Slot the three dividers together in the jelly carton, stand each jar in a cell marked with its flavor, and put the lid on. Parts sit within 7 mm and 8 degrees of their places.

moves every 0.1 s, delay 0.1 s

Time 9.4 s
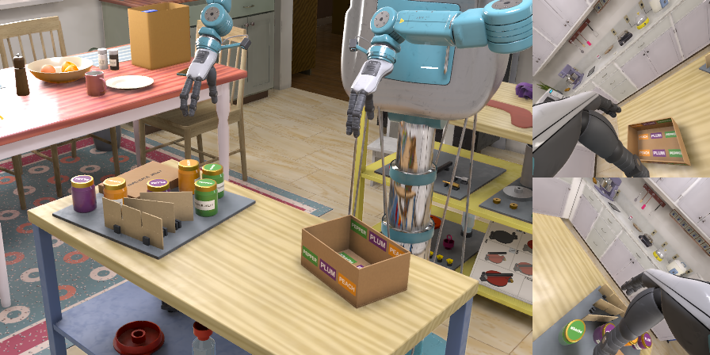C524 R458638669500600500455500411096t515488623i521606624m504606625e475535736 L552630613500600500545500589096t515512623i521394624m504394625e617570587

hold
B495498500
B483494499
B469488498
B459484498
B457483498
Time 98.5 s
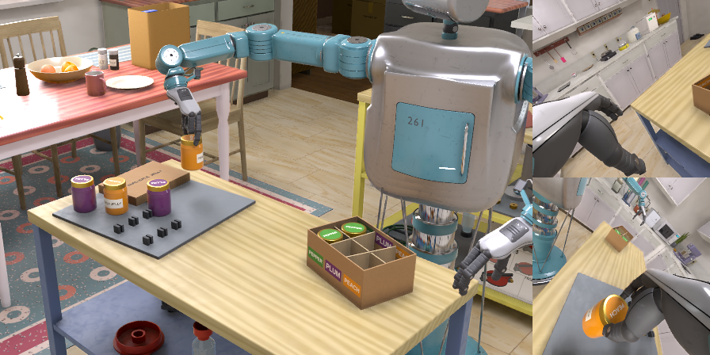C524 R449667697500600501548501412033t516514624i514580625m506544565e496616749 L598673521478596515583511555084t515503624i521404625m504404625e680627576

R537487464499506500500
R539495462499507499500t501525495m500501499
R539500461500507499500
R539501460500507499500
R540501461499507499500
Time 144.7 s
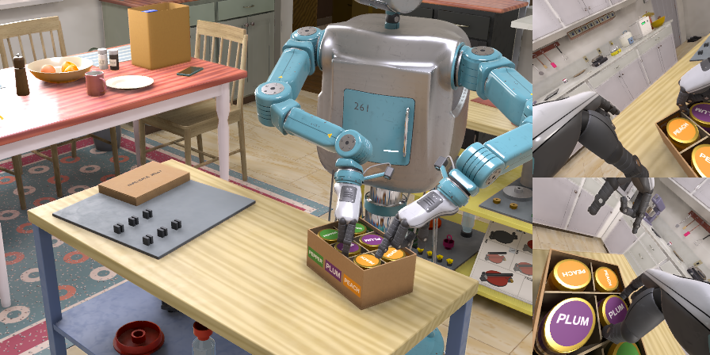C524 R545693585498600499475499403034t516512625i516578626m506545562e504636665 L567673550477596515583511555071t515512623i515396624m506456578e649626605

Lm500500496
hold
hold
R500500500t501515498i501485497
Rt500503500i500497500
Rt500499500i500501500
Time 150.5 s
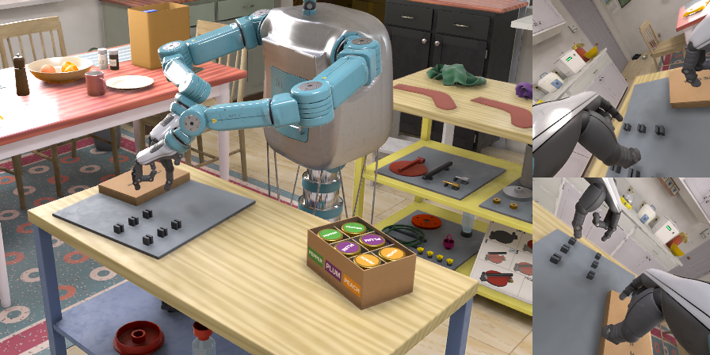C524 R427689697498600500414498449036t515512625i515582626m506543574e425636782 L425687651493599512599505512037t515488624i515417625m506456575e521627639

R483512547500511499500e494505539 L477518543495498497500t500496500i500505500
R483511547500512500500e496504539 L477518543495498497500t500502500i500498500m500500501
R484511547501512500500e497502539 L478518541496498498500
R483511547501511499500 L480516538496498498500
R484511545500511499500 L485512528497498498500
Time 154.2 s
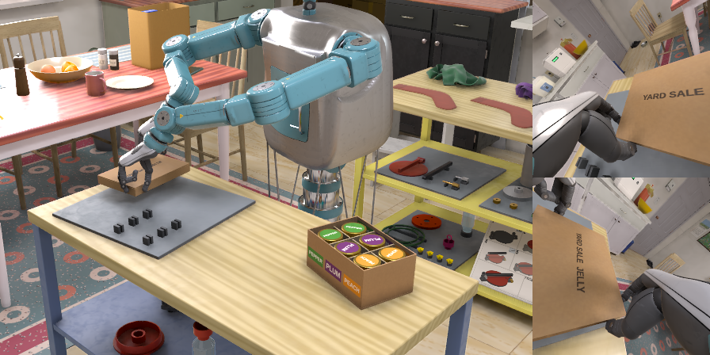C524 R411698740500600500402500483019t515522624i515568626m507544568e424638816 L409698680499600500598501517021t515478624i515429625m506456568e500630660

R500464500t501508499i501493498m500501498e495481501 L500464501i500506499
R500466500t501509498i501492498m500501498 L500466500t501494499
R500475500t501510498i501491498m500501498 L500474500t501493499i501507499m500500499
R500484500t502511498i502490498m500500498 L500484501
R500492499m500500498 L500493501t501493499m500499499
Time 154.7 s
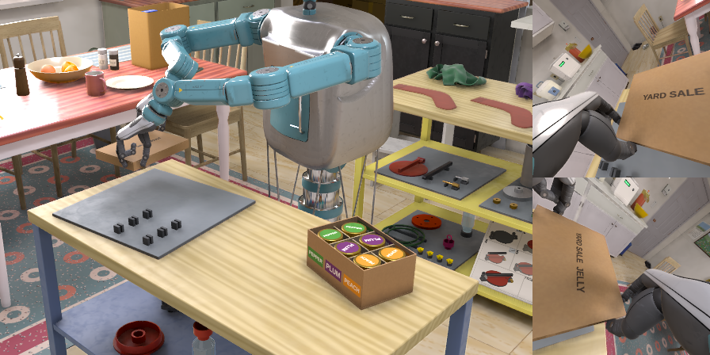C524 R411681740500600500402500483018t515523624i515567625m507545565e423630816 L409681680500600500598500518019t515477624i515430625m506456566e501622657

R500497499 L500497500i501508499m500499499
Rt501511498i501489497 Lt501492499i501509498m500499498
Lt502491499i502510498
Lt502490498i502511497m500500498
Lt502489498
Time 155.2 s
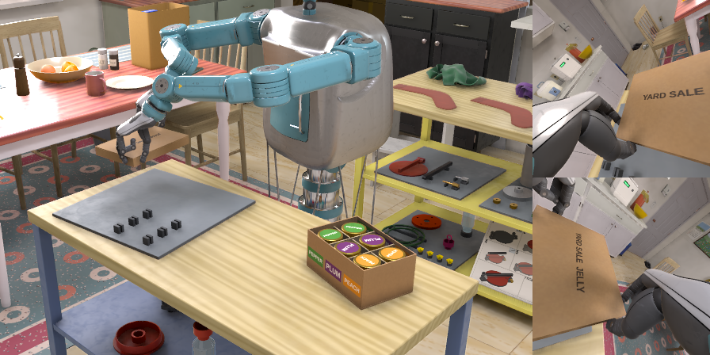C524 R411680740500600500401500483017t515523624i515566625m507545563e422630816 L409680680500600500598500518019t515477625i515431625m506455564e501622657

L500500501 B500501501
B499507504
B497519511
B495532519
R502499497 B493543526
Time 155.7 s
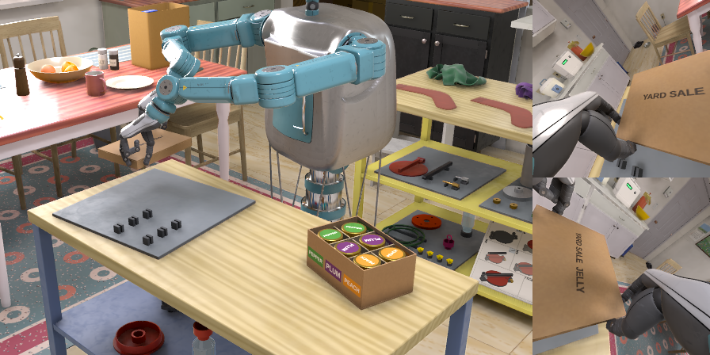C524 R417680730500600500402500480017t514523624i515566625m507545563e426630807 L417680671500600500598500521018t515476624i515431625m506455563e509622650

B491552531
B490557535
B490559536
B490559536
B491556534
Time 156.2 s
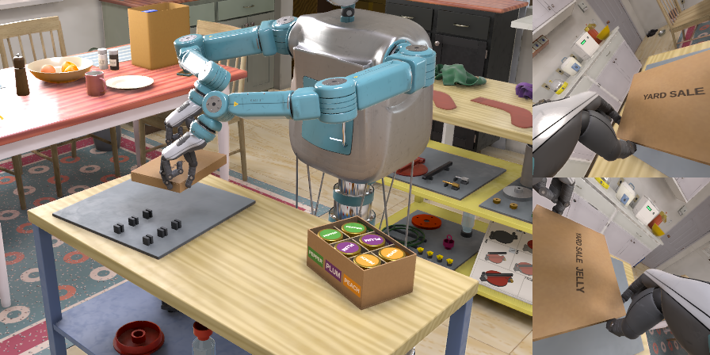C524 R445680691500600500406500467017t514523624i515566625m507545563e443630768 L453680632500600500594500534018t515476624i515431625m506455563e547622624

B492549530
B493539524
B495527517
B498515509
hold
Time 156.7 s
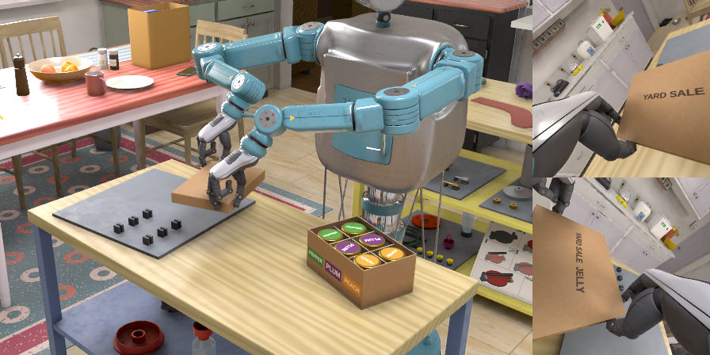C524 R465680669499600500409500459017t514523624i515566625m507545563e457630746 L478680611499600500591501541018t515476624i515431625m506455563e572622611

hold
hold
hold
hold
hold
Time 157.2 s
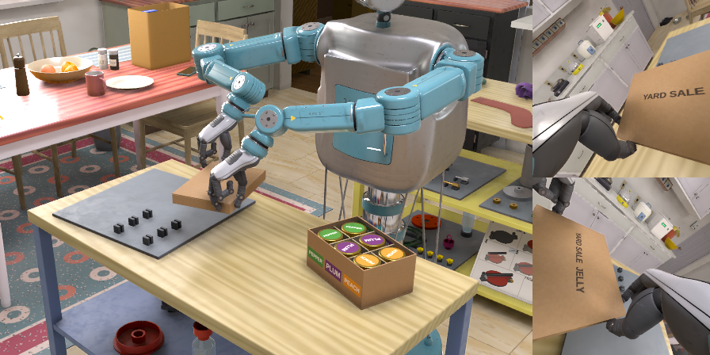C524 R464680669500600500409500459017t514523624i515566625m507545563e457630746 L477680611500600500591500541018t515476624i515431625m506455563e571622611

L499500501
hold
hold
R504500496500498500500 L509500497500498500500
R510500490500495500500 L519500492500495500500
R518499482501492501500 L533501486501492501500
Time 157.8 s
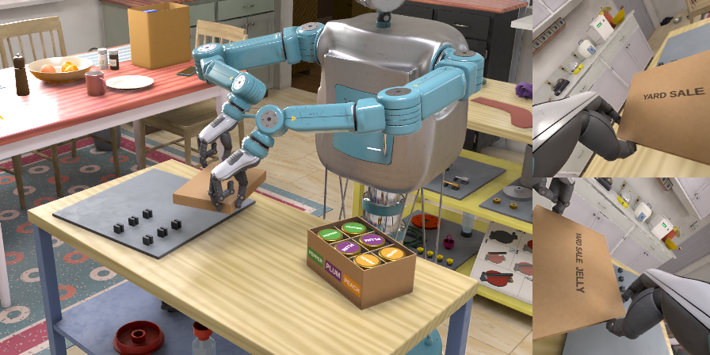C524 R466680668500600500410500457017t514524624i515566625m507545563e457630744 L479680610500600500590500543018t515476624i515431625m506455563e575622608

R524499476501490501500 L544502482501490501500
R527499472501488501500 L550502481501489501500e543497476
R528499471500488501500t503511498 L551501481501488501500e544496479
R528499470500488501500 L551501481501487501500e545498483
R528499470500487501500 L552502482501487500500e544501487
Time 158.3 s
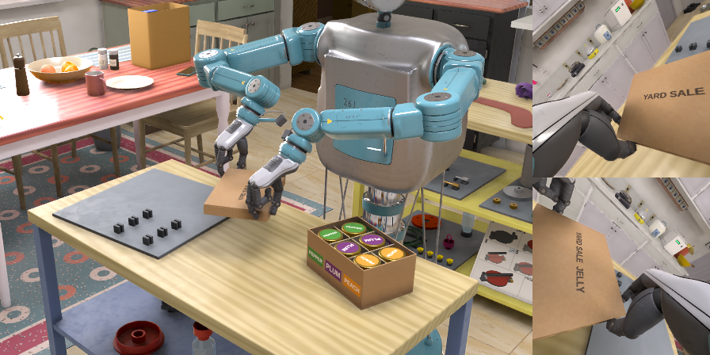C524 R479680655498600501420499440017t515524624i515566625m507545563e460632729 L504680600497600501580502560018t515476624i515431625m506455563e598621596

R529498469500487501500 L551502482501488500500e545500490
R529499469501488501500 L551502483501488501500e545500493
R529499468501488501500 L550502483501487501500e545499496
R530499468500487501500 L550502484501487500500
R530498468500488501500e517497470 L549502485501488500500t503489498i501510498
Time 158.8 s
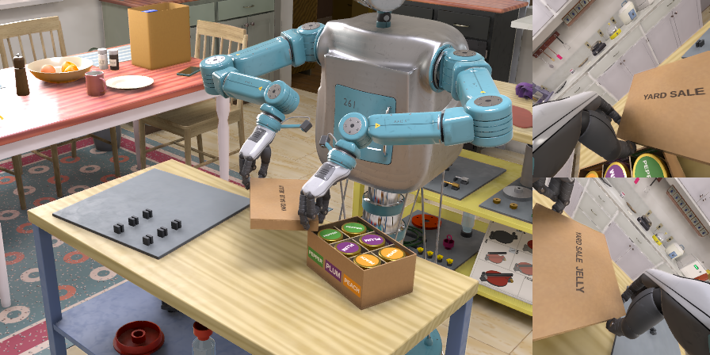C524 R494679638495600502436498423017t515524624i515566625m507545563e467632712 L531681591494600501563503577018t515476624i515431625m506455563e623621593

R531499467500488501500e519496469 L549502485501488501500
R532499466500488501500e521497470 L549503485501488501500
R532499466500487501500e523497472 L548502485501488500500
R532498466501487501500 L548502486501487500500
R532498466501488501500 L547502486501487501500
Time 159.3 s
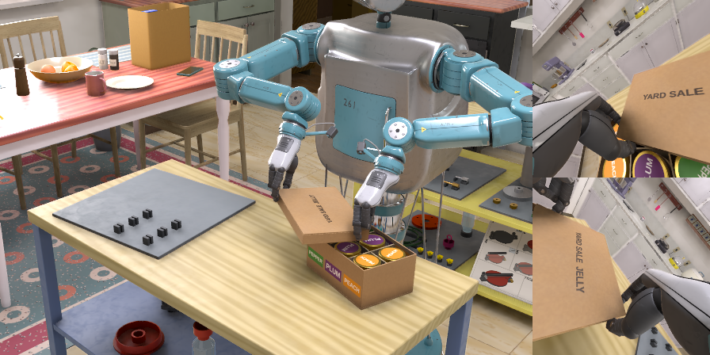C524 R511679620492600502456498410017t515524624i515566625m507545563e480629696 L558682583492600501544502590018t515476624i515431625m506455563e647621598

R532499466500488501500 L546502486501488501500
R531499468500489500500 L543502488501489500500
R524499476500491500500 L532502491501491500500
R516500484499494500500 L520501494501494500500
R508500492499497500500 L510501496500497500500
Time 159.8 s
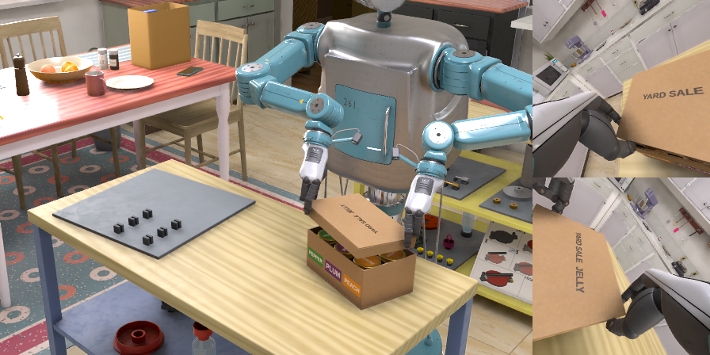C524 R526678604490600502474499403017t515524624i515566625m507545563e493629686 L579683577491600501526502597018t515476624i515431625m506455563e662619606

R503500497 L503501498500499500500
hold
L499500500
hold
hold
R500503501 L499503500
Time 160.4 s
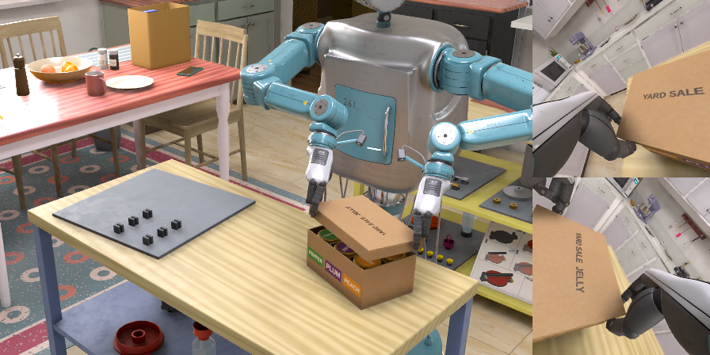C524 R527678603490600501476499403017t515524624i515566625m507545563e494629685 L581683577490600501524502597018t515476624i515431625m506455563e663619607

R500506501 L499506500
R500507500500500501500e500500500 L498508500500500501500
R499507500 L498508499
R500507500 L499509499
R500508501 L499509500
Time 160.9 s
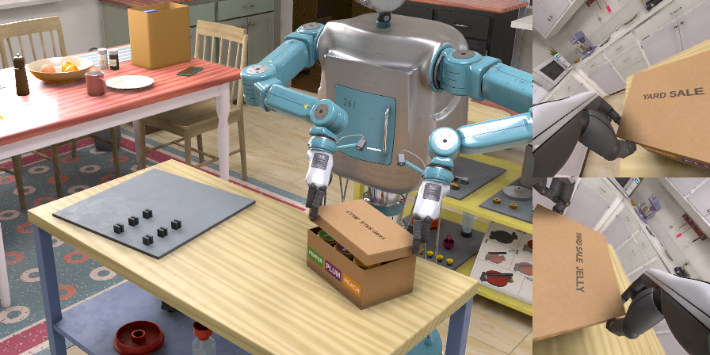C524 R527681603489599501476498403017t515524624i515566625m507545563e494630685 L581687577489599501524502597018t515476624i515431625m506455563e663620606

R500508501 L499508500
R499507501 L498507500
R498505501 L497505500
R496503501 L496503501
R496502501 L495502501
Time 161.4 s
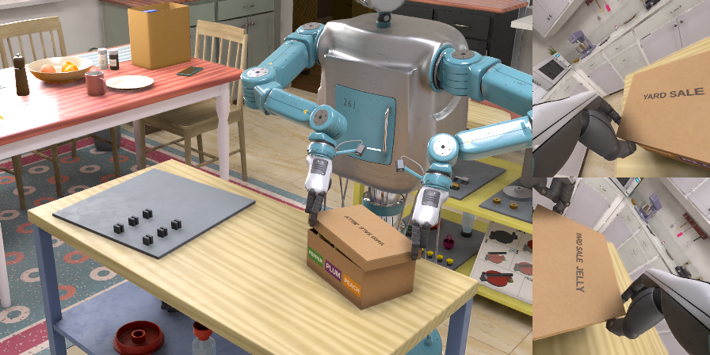C524 R527684603489599501476498403017t515524624i515566625m507545563e494632686 L580690577489599501524502597018t515476624i515431625m506455563e662621606

R496502501 L495501501500500499500
R497504501500501498500 L496501500500500498500
R497507501499501497500 L497501500500500497500
R497509501499500496500 L497501500500500496500
R498509500500500496500 L497502499500500496500
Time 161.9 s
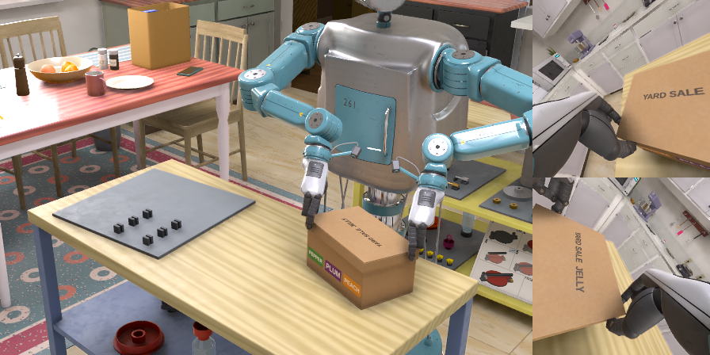C524 R525687603493600500476499403016t515524624i515566625m507545563e492634687 L579690577494600501524501597018t515476624i515431625m506455563e659622604

R499508500500500496500 L498502499500500496500
R500509500500500496500 L499503499499501496500
R501509499500500497500 L499504499499501497500e493497496
R501508499500500498500t501511498 L500505499500500498500e494498497
R502507500 L500505499
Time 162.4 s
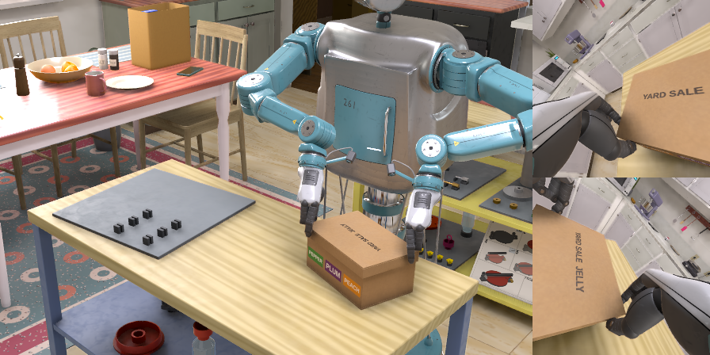C524 R525692603499600501476500403016t515524624i515566625m507545563e492637689 L579692577499600500524500597018t515476624i515431625m506455563e656621602

R501506500 L500505500500500499500
R501504500 L499504500
R501503500 L499503500
R501502500 L499503500
hold
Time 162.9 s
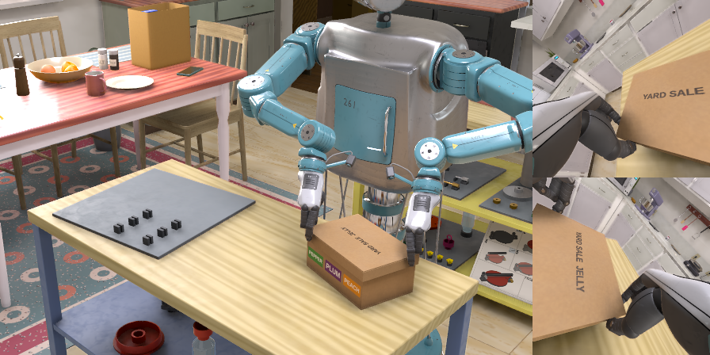C524 R525693603499600500476500403016t515524624i515566625m507545563e492638689 L579693577500600499524501597018t515476624i515431625m506455563e655622602

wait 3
Rt501506499i501495499 Lt502495499i501506499
Rt500499500i500499500 L500502500t500501500i500501500
Ri500501500 Li500499500
Rt500499500i500502500 Lt500501500i500498500
Rt500498500i500502500 Lt500502500i500498500
Rt500497500i500503500 L500501500t500503500i500498500
Rt501492500i501509500m500499504 Lt501507500i501493500m500501504
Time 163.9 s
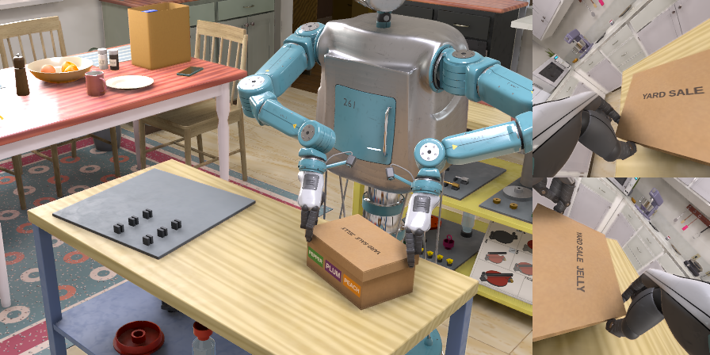C524 R526694603499600501476500403020t514522624i515569625m507545563e492638689 L579694577500600500524500597022t514478624i514428625m506455563e655622602

Ri501509500m500500506 Lm500501506
Rt500497500i500506500m500500506 Lt501504500i501496500m500500506
Rm500500506 Lt500501500m500500506
Rt500501500m500499505 Li500501500m500500505
Lm500501504
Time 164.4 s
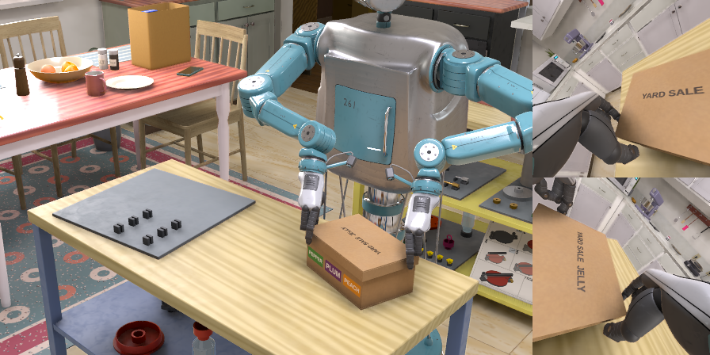C524 R526694603499600501476500403030t515516624i515577625m507544571e492638689 L579694577500600500524500597030t515484624i516422625m506456571e655622602

R498496500t500495500i500505500m500500502 L501496499t500505500i500495500
R496489501t500489500i500511500 L503488498t500511500i500489500
R494479503t500484500i500515500e490487502 L506479497t500516500i500484500m500500501
R492471505t500482500i500517500e487483504 L509472496t500518500i500483500
R489465506t501483499i501513500e486481505 L511465495t500517499i500486499
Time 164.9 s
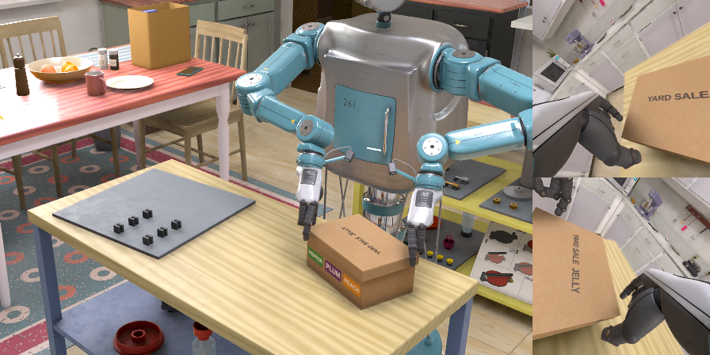C524 R524687604499600500476500403048t515504625i515590625m507544574e489634690 L581687576500600500524500597049t515496625i515409626m506457574e659620604

R487461506t501487498i501512498e486479506 L513460494t500513498i500489498
R488464506e488481505 L512464494
R491473504500500500500t500497499e491486505 L509473495i500496499
R495484502 L505484497
R497493501 L502493499
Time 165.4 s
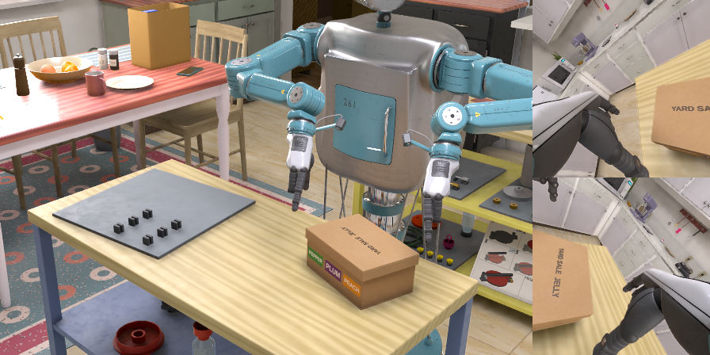C524 R518670607500600500476500403071t515488623i516605624m507544574e483625692 L587670573500600500524500597072t515512623i515394624m506457574e666616608

hold
R500499500
L500500499
hold
hold
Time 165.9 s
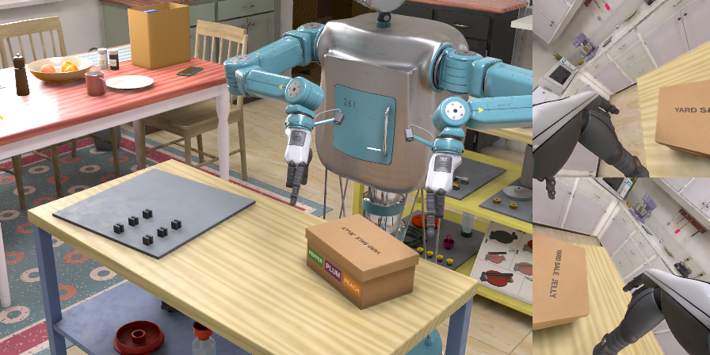C524 R518669607499600500476500403072t515488623i516605624m507544574e483625692 L587669573500600500524500597072t515512623i515394624m506457574e666616609

hold
hold
hold
hold
hold
